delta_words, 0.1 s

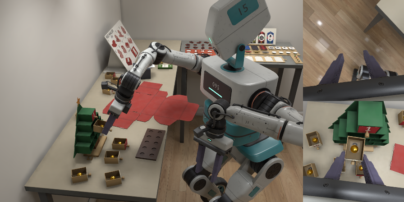R -207 713 1005, -45 89 10, 23 0 97, 46. L 177 766 776, -12 98 -12, -70 0 71, 57. Base. Camera 1649, -1 50 86, 100 3 0

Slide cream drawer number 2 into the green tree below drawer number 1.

R left 2 up 1 away 1 close 2 B500500500
